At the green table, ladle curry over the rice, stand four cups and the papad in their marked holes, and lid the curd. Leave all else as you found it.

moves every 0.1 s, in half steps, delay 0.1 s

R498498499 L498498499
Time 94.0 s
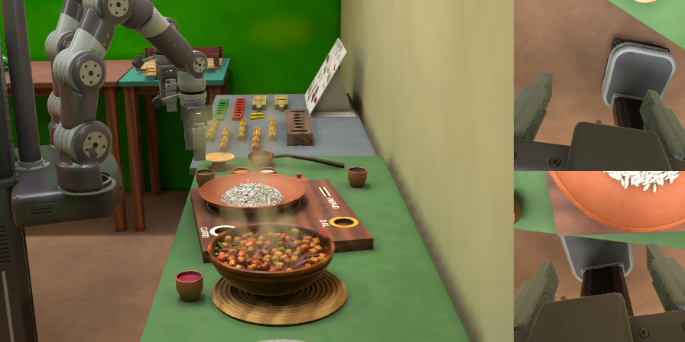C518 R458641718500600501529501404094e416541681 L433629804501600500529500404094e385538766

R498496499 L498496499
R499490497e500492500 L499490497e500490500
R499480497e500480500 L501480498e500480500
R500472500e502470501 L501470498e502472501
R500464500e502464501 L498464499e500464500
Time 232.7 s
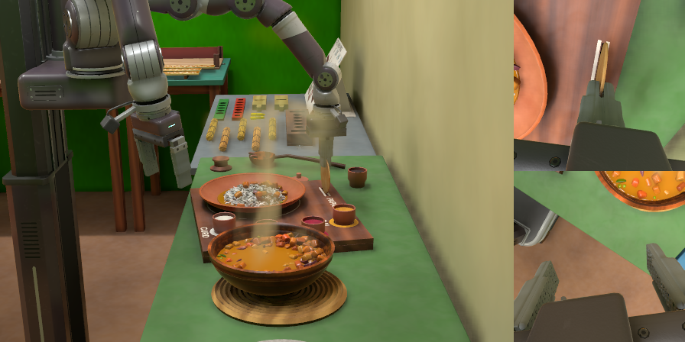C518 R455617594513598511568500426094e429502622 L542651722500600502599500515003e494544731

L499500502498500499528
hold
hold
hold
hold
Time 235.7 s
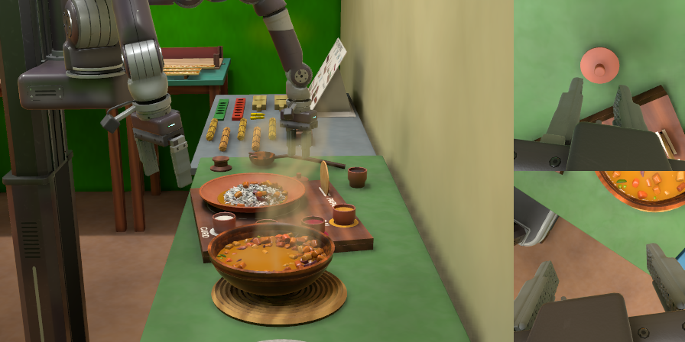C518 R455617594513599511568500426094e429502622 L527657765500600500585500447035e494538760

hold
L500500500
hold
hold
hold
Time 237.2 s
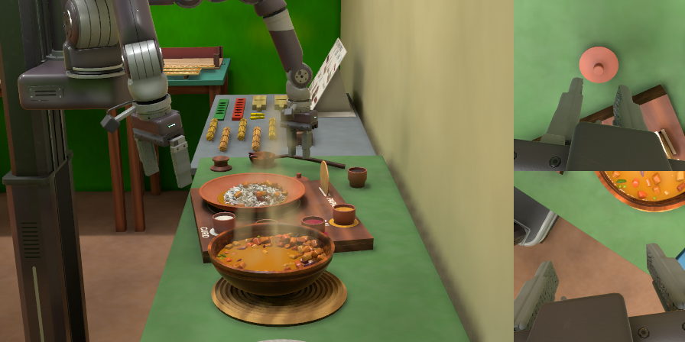C518 R455617594513599511568500426094e429502622 L528657764500600500585500447035e494538760

hold
hold
hold
hold
hold
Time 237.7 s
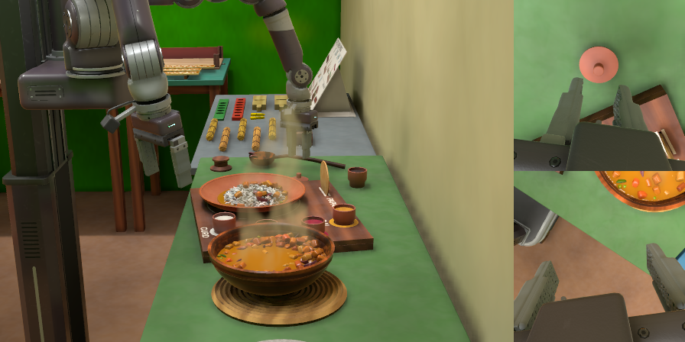C518 R455617594513599511568500426094e429502622 L528657764500600500585500447035e494538760

hold
hold
hold
hold
hold
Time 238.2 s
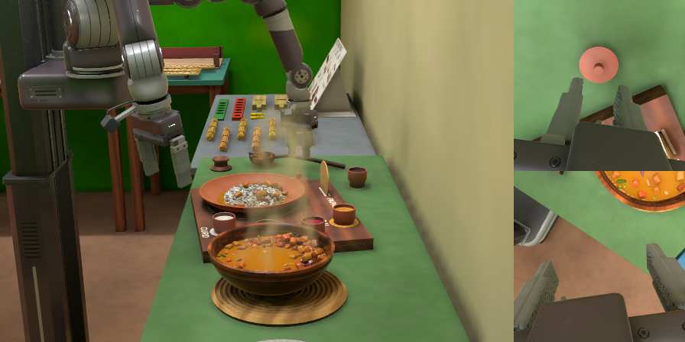C518 R455617594513599511568500426094e429502622 L528657764500600500585500447035e494538760

hold
hold
hold
hold
hold
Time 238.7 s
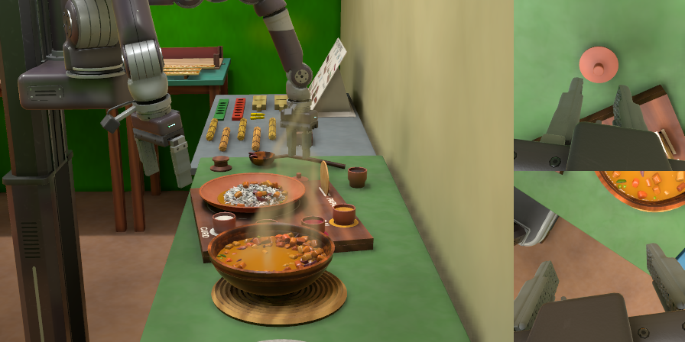C518 R455617594513599511568500426094e429502622 L528657764500600500585500447035e494538760

hold
hold
hold
hold
hold
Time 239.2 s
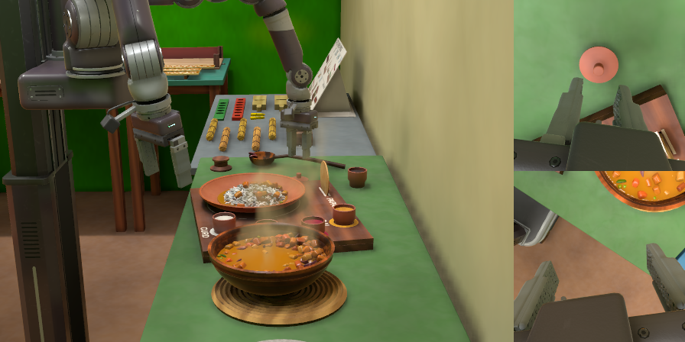C518 R455617594513599511568500426094e429502622 L528657764500600500585500447035e494538760

hold
hold
hold
hold
hold
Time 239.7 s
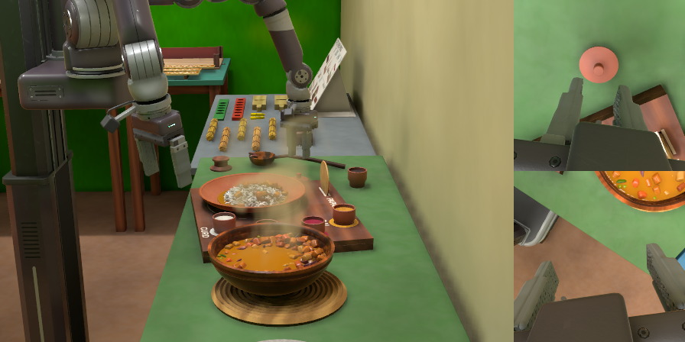C518 R455617594513599511568500426094e429502622 L528657764500600500585500447035e494538760

L499502502
L499524502
L499550502
L497564501
L497562501500500500500
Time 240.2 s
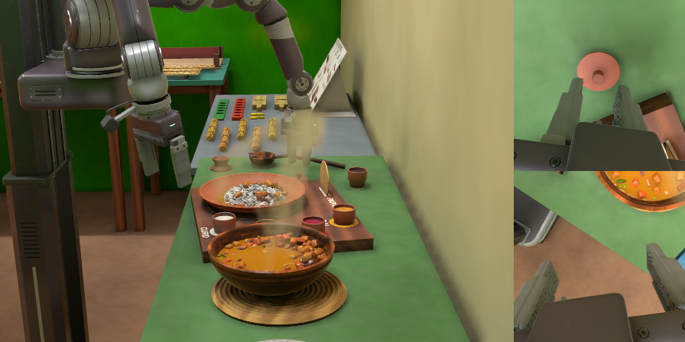C518 R455617594513599511568500426094e429502622 L528664764500600500585500447035e495544760

L497542501
L499520502
L499508502
hold
hold
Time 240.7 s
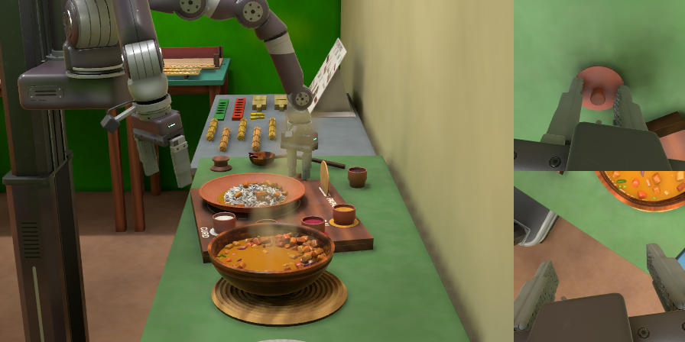C518 R455617594513599511568500426094e429502622 L528672765500600500585500447035e494554760

L498498499500500500466
hold
hold
hold
hold
